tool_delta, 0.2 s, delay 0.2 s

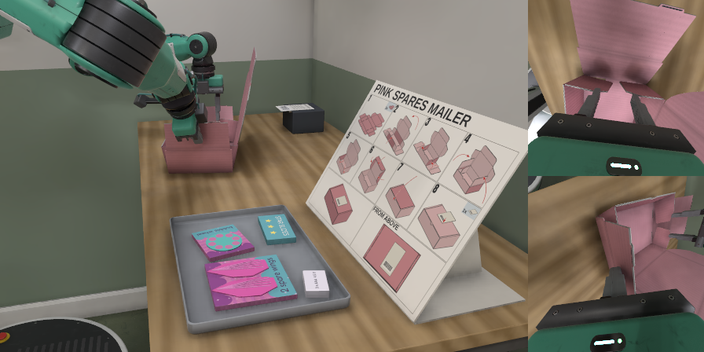R -161 326 1097, 14 76 64, -3 -64 77, 0. L -175 348 1398, 1 100 1, 100 -1 3, 57. Base. Camera 436, 0 36 93, 100 0 0

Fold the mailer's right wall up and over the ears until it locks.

R499512505500499500501 L498498519500500500467 B500500500
